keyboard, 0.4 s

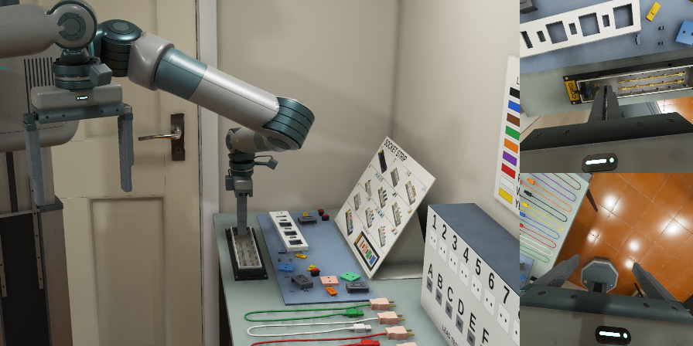R -276 369 1098, 0 100 0, -87 0 -49, 128. L -46 759 1910, 0 100 0, 12 0 -99, 5. Base. Camera 803, 0 30 96, 100 -1 0

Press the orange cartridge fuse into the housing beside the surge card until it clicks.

L> a2 f1 w15 x5
